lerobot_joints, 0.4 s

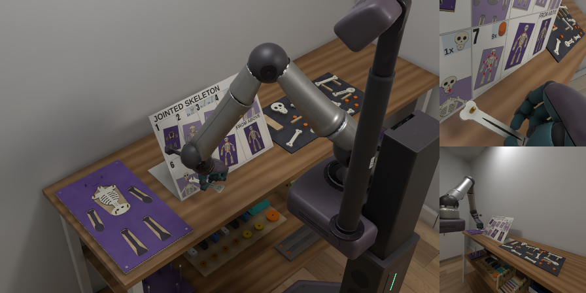R joints -42 45 6 103 140 -58 -33, 402 230 90, -3 6 -100, 33 -94 -6, 3, tips 18 33 107, 18 57 108, 6 45 63, -10 43 56, -22 42 51. Torso joints 736. Base. Camera -564 1021 1364, 57 -49 -66, -65 -76 0
{"j1.pos": -42.0, "j2.pos": 44.9, "j3.pos": 6.5, "j4.pos": 102.7, "j5.pos": 139.6, "j6.pos": -57.9, "j7.pos": -32.8, "grip.pos": 3, "thumb_x.pos": 17.6, "thumb_y.pos": 33.3, "thumb_z.pos": 106.8, "index_x.pos": 18.4, "index_y.pos": 57.3, "index_z.pos": 108.0, "middle_x.pos": 6.4, "middle_y.pos": 44.7, "middle_z.pos": 63.2, "ring_x.pos": -9.7, "ring_y.pos": 43.0, "ring_z.pos": 55.7, "little_x.pos": -22.1, "little_y.pos": 41.6, "little_z.pos": 50.8, "t1.pos": 736.1, "forward.pos": 0.0, "left.pos": 0.0, "turn_left.pos": 0.0}

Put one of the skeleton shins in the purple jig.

{"j1.pos": -48.8, "j2.pos": 59.6, "j3.pos": 10.4, "j4.pos": 72.5, "j5.pos": 147.9, "j6.pos": -80.2, "j7.pos": -26.5, "grip.pos": 0, "thumb_x.pos": 17.6, "thumb_y.pos": 37.6, "thumb_z.pos": 104.0, "index_x.pos": 19.5, "index_y.pos": 52.4, "index_z.pos": 105.4, "middle_x.pos": 6.4, "middle_y.pos": 44.7, "middle_z.pos": 63.1, "ring_x.pos": -9.8, "ring_y.pos": 43.2, "ring_z.pos": 55.7, "little_x.pos": -21.8, "little_y.pos": 41.6, "little_z.pos": 50.7, "t1.pos": 736.0, "forward.pos": 0.0, "left.pos": 0.1, "turn_left.pos": 0.0}
